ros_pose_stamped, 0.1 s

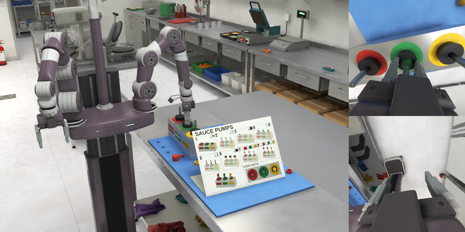R 359 -311 345, 0 0 -100, 0 -100 0, 94. L 37 434 168, -1 1 -100, 90 -43 -1, 43. Base. Camera 1901 -415 1023, -86 36 -37, 40 92 -4
right_pose: {position: {x: 0.3589, y: -0.3113, z: 0.3452}, orientation: {x: 1.000, y: 0.000, z: 0.000, w: 0.000}}
right_gripper: {position: 0.0940}
left_pose: {position: {x: 0.0372, y: 0.4341, z: 0.1681}, orientation: {x: -0.846, y: -0.534, z: -0.001, w: 0.008}}
left_gripper: {position: 0.0429}
base: {forward: 0.0000, left: 0.0000, turn_left: 0.000}

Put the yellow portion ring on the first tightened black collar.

right_pose: {position: {x: 0.3589, y: -0.3112, z: 0.3453}, orientation: {x: 1.000, y: 0.000, z: -0.001, w: 0.000}}
left_pose: {position: {x: 0.0371, y: 0.4338, z: 0.1695}, orientation: {x: -0.846, y: -0.534, z: -0.001, w: 0.008}}
